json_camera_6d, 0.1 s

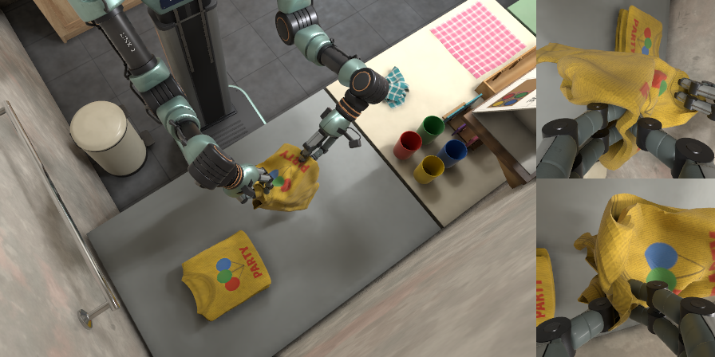R -18 28 996, 40 22 89, 70 -70 -14, 0, tips 0 -6 143, 12 7 145, -12 8 145. L 97 -56 1031, -59 68 44, -54 7 -84, 0, tips 0 8 147, 12 -6 148, -12 -6 149. Base. Camera 1197, 1 -33 -94
{"right": {"position": [-0.018, 0.028, 0.996], "rotation": [-0.589, -0.682, 0.433, 0.703, -0.697, -0.143], "gripper": 0.000, "thumb": [0.000, -0.006, 0.143], "index": [0.012, 0.007, 0.145], "middle": [-0.012, 0.008, 0.145]}, "left": {"position": [0.097, -0.056, 1.031], "rotation": [0.597, 0.733, -0.326, -0.539, 0.067, -0.839], "gripper": 0.000, "thumb": [0.000, 0.008, 0.147], "index": [0.012, -0.006, 0.148], "middle": [-0.012, -0.006, 0.149]}, "base": [0.000, 0.000, 0.000]}

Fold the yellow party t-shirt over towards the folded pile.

{"right": {"position": [-0.019, 0.028, 0.996], "rotation": [-0.589, -0.683, 0.432, 0.703, -0.697, -0.142], "gripper": 0.000, "thumb": [0.000, 0.004, 0.138], "index": [0.012, -0.001, 0.141], "middle": [-0.012, -0.002, 0.141]}, "left": {"position": [0.096, -0.056, 1.031], "rotation": [0.597, 0.733, -0.325, -0.538, 0.067, -0.840], "gripper": 0.000, "thumb": [0.000, -0.009, 0.139], "index": [0.012, 0.007, 0.142], "middle": [-0.012, 0.010, 0.142]}, "base": [0.000, 0.000, 0.000]}
